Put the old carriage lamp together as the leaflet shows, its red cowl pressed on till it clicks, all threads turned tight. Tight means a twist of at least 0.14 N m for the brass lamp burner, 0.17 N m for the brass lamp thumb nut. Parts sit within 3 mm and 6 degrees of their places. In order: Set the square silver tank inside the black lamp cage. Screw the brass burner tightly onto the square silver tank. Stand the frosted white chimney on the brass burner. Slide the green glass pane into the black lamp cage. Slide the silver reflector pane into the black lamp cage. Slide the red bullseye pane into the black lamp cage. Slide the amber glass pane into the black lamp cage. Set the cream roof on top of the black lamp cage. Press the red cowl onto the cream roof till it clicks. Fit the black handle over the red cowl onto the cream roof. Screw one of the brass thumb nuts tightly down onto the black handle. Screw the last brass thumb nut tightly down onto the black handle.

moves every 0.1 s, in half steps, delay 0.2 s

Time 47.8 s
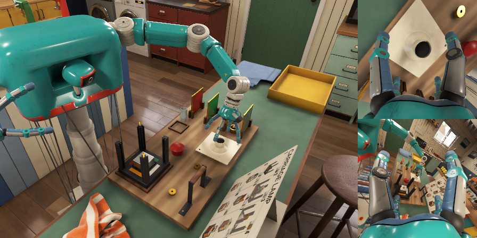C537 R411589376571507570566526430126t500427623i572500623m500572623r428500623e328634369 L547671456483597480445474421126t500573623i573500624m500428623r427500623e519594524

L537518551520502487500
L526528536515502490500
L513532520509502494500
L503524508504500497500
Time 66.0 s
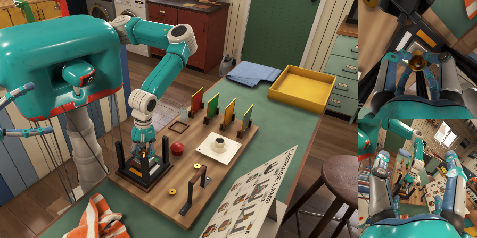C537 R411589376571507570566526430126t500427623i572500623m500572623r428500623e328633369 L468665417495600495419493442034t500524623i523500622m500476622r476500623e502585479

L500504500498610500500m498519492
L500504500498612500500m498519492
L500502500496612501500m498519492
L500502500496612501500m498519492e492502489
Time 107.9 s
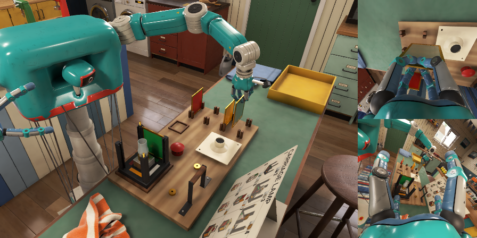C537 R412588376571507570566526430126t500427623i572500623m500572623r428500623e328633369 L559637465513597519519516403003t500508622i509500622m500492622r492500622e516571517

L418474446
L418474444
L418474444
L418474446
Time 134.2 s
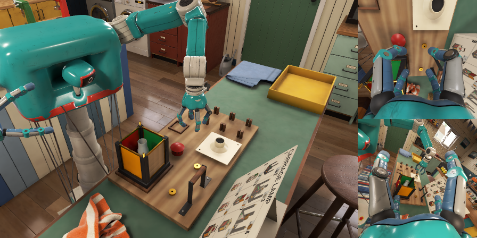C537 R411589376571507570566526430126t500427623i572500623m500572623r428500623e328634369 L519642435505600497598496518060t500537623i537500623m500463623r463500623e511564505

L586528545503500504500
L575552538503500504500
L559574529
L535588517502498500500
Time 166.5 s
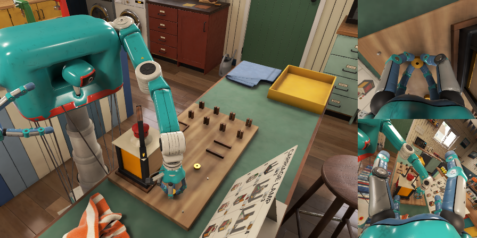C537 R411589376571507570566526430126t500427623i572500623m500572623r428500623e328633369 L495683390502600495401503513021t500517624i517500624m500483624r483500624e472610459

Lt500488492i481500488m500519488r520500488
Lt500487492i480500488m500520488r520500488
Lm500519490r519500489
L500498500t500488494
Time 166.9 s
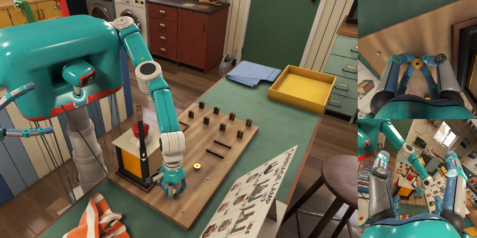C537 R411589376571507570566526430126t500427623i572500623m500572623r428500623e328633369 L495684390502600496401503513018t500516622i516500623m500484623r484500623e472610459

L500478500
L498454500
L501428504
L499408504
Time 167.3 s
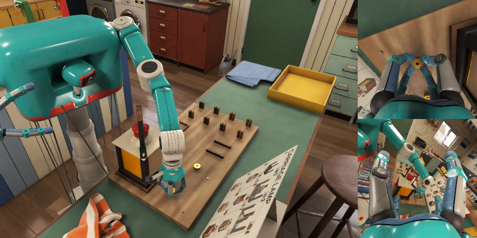C537 R411589376571507570566526430126t500427623i572500623m500572623r428500623e328633369 L495679390502600495401503513018t500516622i516500623m500484623r484500623e477606460

L498396502500502500500
L496396503
L498396502
L498396502500498500500
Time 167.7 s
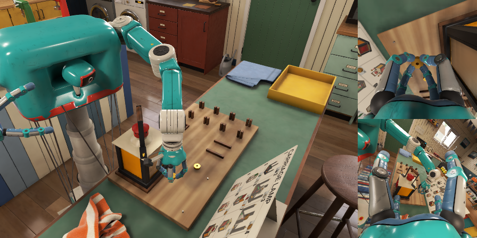C537 R411589376571507570566526430126t500427623i572500623m500572623r428500623e328633369 L495658390502600495401503513018t500516622i516500623m500484623r484500623e486593464

L494398501500490500500
L490402502500476500500
L485424505502454502500
L479448507502436502500e490458500
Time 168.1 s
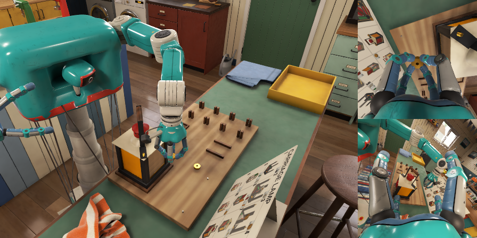C537 R411589376571507570566526430126t500427623i572500623m500572623r428500623e328634369 L494635390503600495400503504018t500516622i516500623m500484623r484500623e486580465

L477468506502426500500
L477476506502424500500
L474482504502424500500
L477486506502424500500
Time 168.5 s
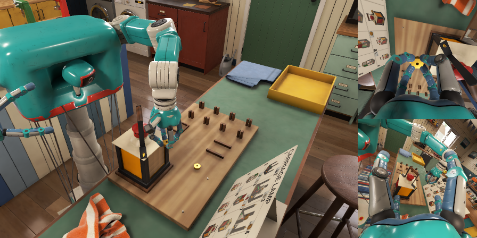C537 R411589376571507570566526430126t500427623i572500623m500572623r428500623e328634369 L489626391504600497411503454018t500516622i516500623m500484623r484500623e484573465

L477486506502424500500
L477486506502424502500
L475486506502424502500
L476484504502424500500
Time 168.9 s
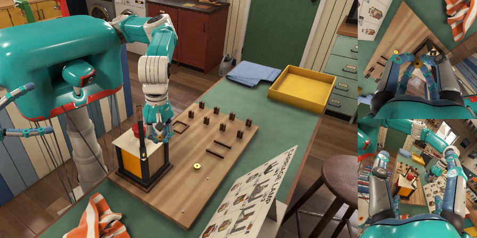C537 R411589376571507570566526430126t500427623i572500623m500572623r428500623e328634369 L485623392505600501450503413018t500516622i516500623m500484623r484500623e482570464

L477486506502424500500
L477486506502424500500
L477486506502424500500
L475486506502424500500
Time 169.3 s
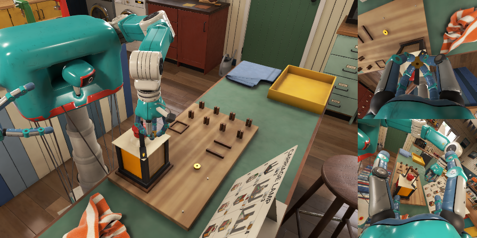C537 R411589376571507570566526430126t500427623i572500623m500572623r428500623e328634369 L480619392504600503505503400018t500516622i516500623m500484623r484500623e479567463

L475486506502424500500
L477488506502424500500
L477494506502424500500
L477502506502424500500
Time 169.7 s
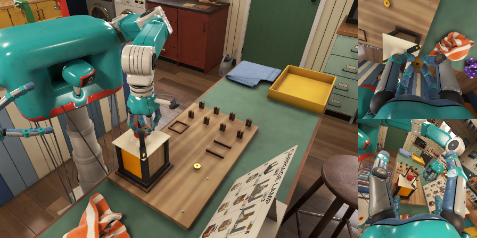C537 R411589376571507570566526430126t500427623i572500623m500572623r428500623e328634369 L475616393502600505558503419018t500516622i516500623m500484623r484500623e477565463

L481526505502432500500
L483554505500444500500
L490578504500466500500
L496586501
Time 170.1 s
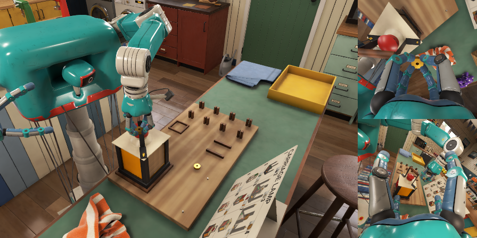C537 R411589376571507570566526430126t500427623i572500623m500572623r428500623e328634369 L470622394499600505590503457018t500516622i516500623m500484623r484500623e478565463

L498574500
L498548502
L498524502
hold
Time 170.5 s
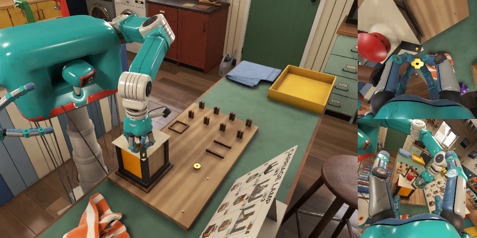C537 R411589376571507570566526430126t500427623i572500623m500572623r428500623e328634369 L470637394499600505592503462018t500516622i516500623m500484623r484500623e480572462

hold
hold
L501502504
L505504505
L507506507500500498500
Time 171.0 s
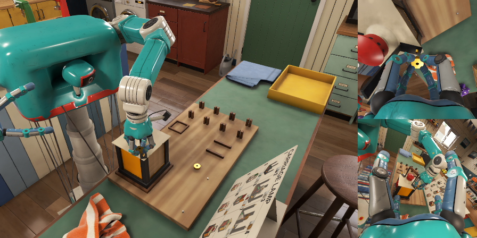C537 R411589376571507570566526430126t500427623i572500623m500572623r428500623e328634369 L470638394499600505592503461018t500516622i516500623m500484623r484500623e480572462

L507506507498500498500
L507506507
L507508507
L503508506
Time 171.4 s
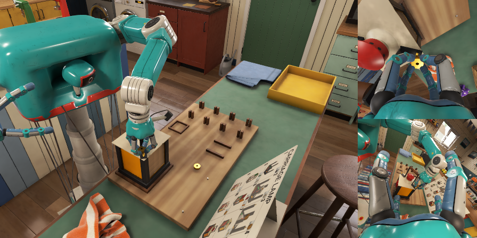C537 R411589376571507570566526430126t500427623i572500623m500572623r428500623e328634369 L472639395499600504592502461018t500516622i516500623m500484623r484500623e482572464

L501510504
L498510502
L498508500
L498508500
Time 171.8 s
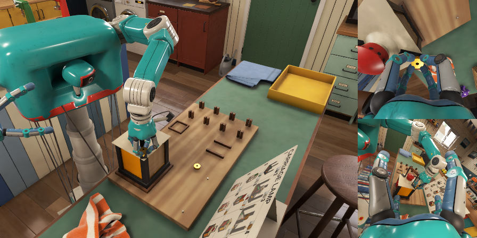C537 R411589376571507570566526430126t500427623i572500623m500572623r428500623e328634369 L472641396499600504592502461018t500516622i516500623m500484623r484500623e483573464

L498510500
L498512502
L498512502
L498510500500504498500
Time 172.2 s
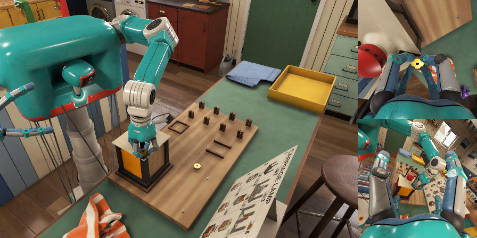C537 R411589376571507570566526430126t500427623i572500623m500572623r428500623e328634369 L472643396499600504592502461018t500516622i516500623m500484623r484500623e483574464

L498500500500500500500
hold
hold
hold
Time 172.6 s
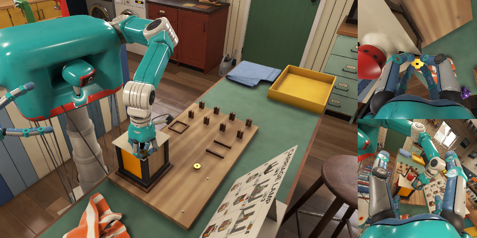C537 R411589376571507570566526430126t500427623i572500623m500572623r428500623e328634369 L472643396499600504592502461018t500515622i516500623m500484623r485500622e483574464

hold
hold
L498502502500516500500
L498502502498532500500
L500502500498536502500
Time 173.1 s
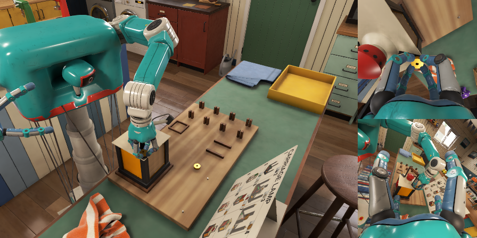C537 R411589376571507570566526430126t500427623i572500623m500572623r428500623e328634369 L472643396500600504590502457018t500516622i516500623m500484623r484500623e483574464

L500502500500534502500
L498502500500522500500
hold
hold
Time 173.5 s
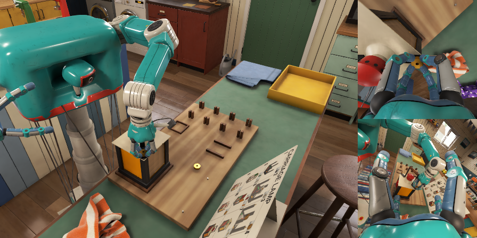C537 R411589376571507570566526430126t500427623i572500623m500572623r428500623e328634369 L472643396500600505578503438018t500515622i516500623m500484623r485500623e483575464

Lt500492496i485500492m500515492r515500492
Lt500497499i495500498m500505498r505500498
L500502500502506502500t500501500i501500500m500499500r499500500
L502502500505512503500t500502500i502500500m500498500r498500500
L502502500504500501500t500503500i503500500m500497500r497500500
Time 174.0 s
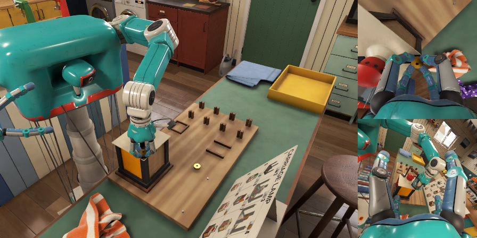C537 R411589376571507570566526430126t500427623i572500623m500572623r428500623e328634369 L472643396500600505577503436020t500516622i517500623m500483623r483500623e483575464

L496502499504484499500t500504500i504500500m500497500r496500500
L474504492508482501500t500509501i510500500m500490500r491500500
L459506484512488502500
L483506472508494501500t500506500m500493499r493500500
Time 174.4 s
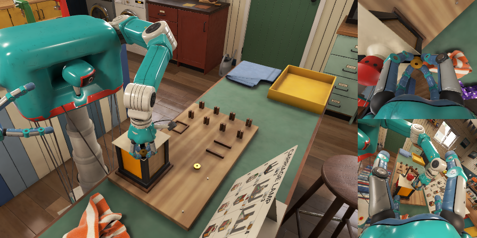C537 R412589376571507570566526430126t500427623i572500623m500572623r428500623e328634369 L471643395498600509581507441029t500521623i523500624m500479623r479500623e479577461

L521506466t500503500m500497500
L540504473i493500498
L530504487i489500497
L526502510
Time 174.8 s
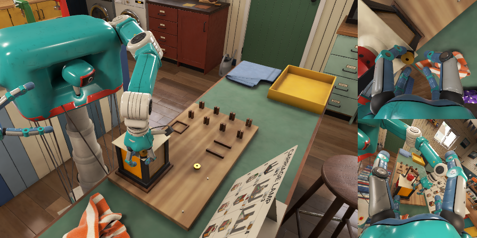C537 R411589376571507570566526430126t500427623i572500623m500572623r428500623e328634369 L472644389497599513582510444042t500527623i533500624m500472623r473500623e468585454

L530498534i498500500
L523496545m500501500
L498498535
L461498510m500510498
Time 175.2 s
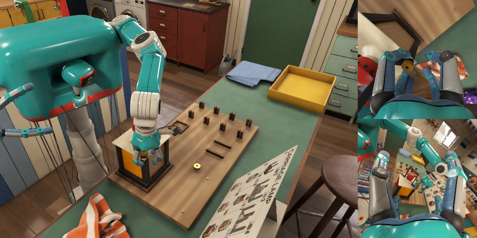C537 R411589376571507570566525430126t500427623i572500623m500572623r428500623e328634369 L477644394497599513582510444049t500527623i527500623m500465625r472500623e477581459

L438500492m500506498
L448502482m500502499
L494504475m500499500
L531504467
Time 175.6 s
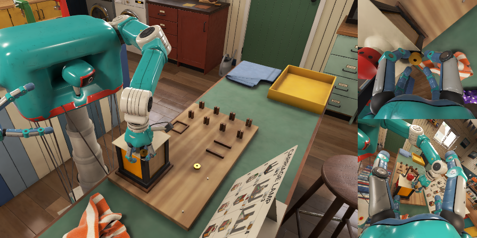C537 R411589376571507570566526430126t500427623i572500623m500572623r428500623e328634369 L468644394498599513582509444040t500527623i531500624m500474623r472500623e475579458

L540504473i491500498
L527504490i488500498
L527500516i494500499
L531498540i499500500
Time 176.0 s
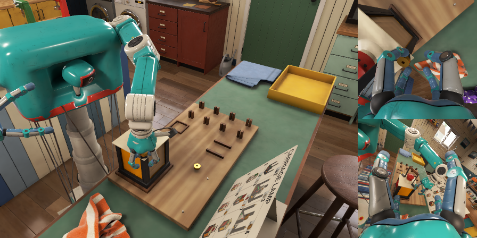C537 R411589376571507570566526430126t500427623i572500623m500572623r428500623e328634369 L474644389498599513582510444042t500527623i528500623m500473623r472500623e467585454

L519498543
L491500530i502500500m500506499
L457500507m500509498
L438500490
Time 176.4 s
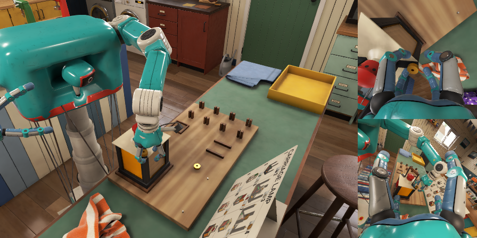C537 R412588376571507570566526430126t500427623i572500623m500572623r428500623e328634369 L476644396498599513582509444045t500527623i527500623m500469624r472500623e479580460

L456502481m500502500
L502504473i499500500m500499500
L535504468i494500499
L539504475i489500498m500499500
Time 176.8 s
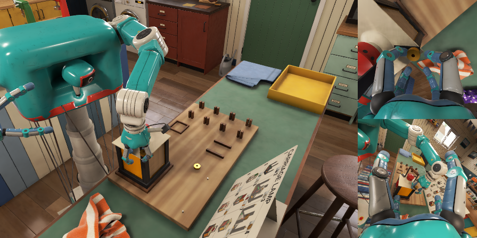C537 R411588377571507570566525430126t500427623i572500623m500572623r428500623e328634369 L469644392498599513582509444041t500527623i536500624m500473623r472500623e472581457

L525504494i488500498
L528500522i496500499
L533498543i500500501
L515498542i502500500
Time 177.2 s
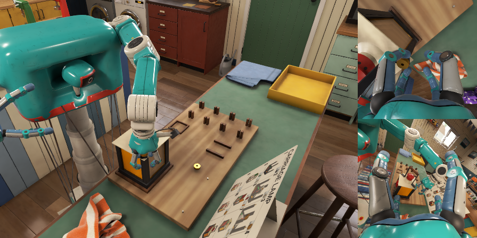C537 R411589376571507570566526430126t500427623i572500623m500572623r428500623e328634369 L475644390497599513582510444043t500527623i526500623m500471623r472500623e471584456

L484498525m500508498
L450500502i501500500m500509498
L435502488m500504499
L464504479m500501500
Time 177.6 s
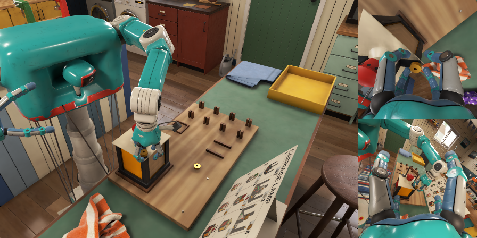C537 R412589376571507570566526430126t500427623i572500623m500572623r428500623e328634369 L472644395498599513582509444042t500527623i527500623m500472623r472500623e478579460

L512502472
L539504467i494500499
L539504477i489500497
L524504500i488500497m500499500
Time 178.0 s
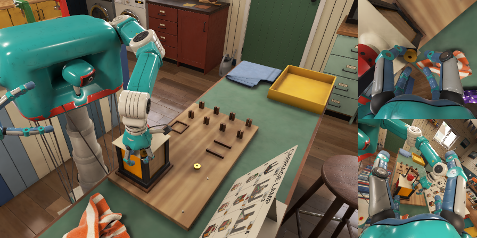C537 R411588377571507570566525430126t500427623i572500623m500572623r428500623e328634369 L472644390498599513582509444041t500527623i535500625m500473623r472500623e469584455

L529500528i497500499
L531498544
L510498539i502500501m500502500
L475498520m500509499
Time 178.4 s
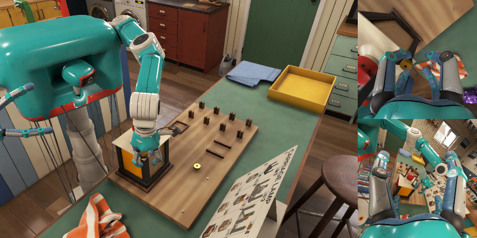C537 R411589376571507570566525430126t500427623i572500623m500572623r428500623e328634369 L476644393497599513582510444050t500527623i526500622m500465624r472500623e476582458

L445500499m500508499
L439502486m500503499
L474504478
L520504470m500499500
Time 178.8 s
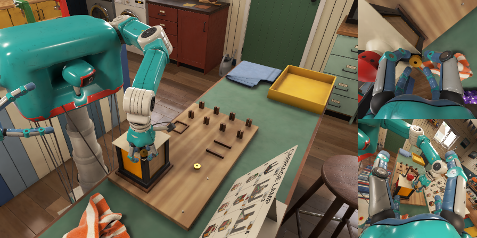C537 R411589376571507570566526430126t500427623i572500623m500572623r428500623e328634369 L468644394498599513582509444041t500527623i530500624m500473623r472500623e476580459

L542504469i493500498
L534504482i488500497
L525502506i490500498
L529498532i498500500
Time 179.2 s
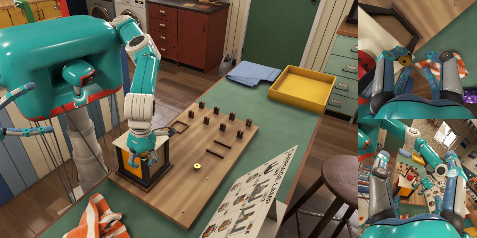C537 R411589376571507570566526430126t500427623i572500623m500572623r428500623e328634369 L473644389497599513582510444041t500527623i529500623m500473623r472500623e467586454

L527500544
L506500536i502500501
L468498515m500509498
L441500495i501500500
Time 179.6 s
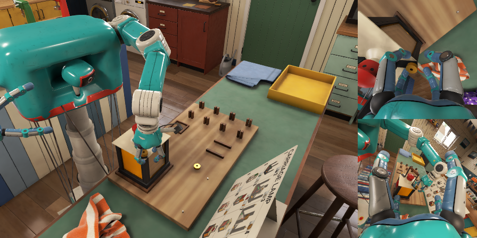C537 R412588376571507570566526430126t500427623i572500623m500572623r428500623e328634369 L477644395498599513582509444047t500527623i527500623m500467624r472500623e479580460

L443502485m500502500
L484504476
L527502467
L542504471i492500498
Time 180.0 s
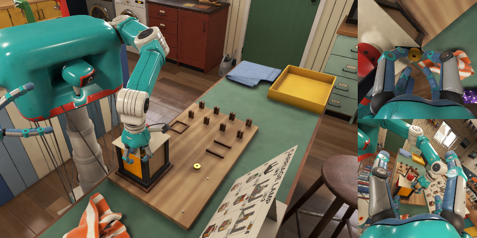C537 R411588377571507570566525430126t500427623i572500623m500572623r428500623e328634369 L468644393498599513582510444041t500527623i534500624m500473623r472500623e473581457

L530504487i488500497
L526502512i492500498
L530498536i498500500
L523500543i501500501
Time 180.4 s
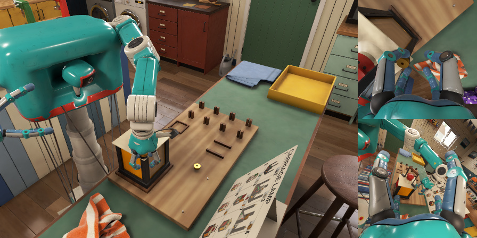C537 R411589376571507570566526430126t500427623i572500623m500572623r428500623e328634369 L475644390498599513582509444042t500528623i527500622m500472623r472500623e470585455

L499498533
L461498512m500509497
L438500494m500506498
L448504482m500502499
